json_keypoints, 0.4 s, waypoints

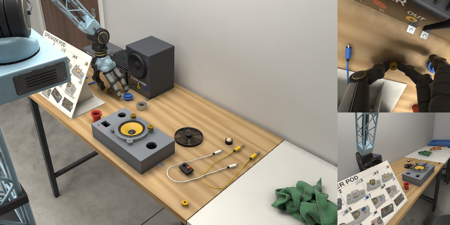R 580 463 30, 2 -6 -100, 38 -92 6, 19, tips 0 -23 175, 30 99 174, 0 19 177, -30 99 175. Base. Camera -168 -977 996, 51 64 -58, 78 -62 0
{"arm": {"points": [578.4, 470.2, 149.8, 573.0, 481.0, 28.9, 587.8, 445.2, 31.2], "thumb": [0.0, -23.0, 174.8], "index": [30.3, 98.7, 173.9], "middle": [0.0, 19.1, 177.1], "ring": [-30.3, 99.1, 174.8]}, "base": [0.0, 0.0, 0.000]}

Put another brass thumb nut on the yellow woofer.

{"arm": {"points": [581.4, 457.1, 277.0, 578.2, 468.2, 157.0, 581.6, 444.3, 157.1], "thumb": [0.0, -13.0, 171.4], "index": [30.3, 94.9, 175.5], "middle": [0.0, 4.1, 171.2], "ring": [-30.3, 95.7, 176.3]}, "base": [-0.1, 0.0, 0.000]}
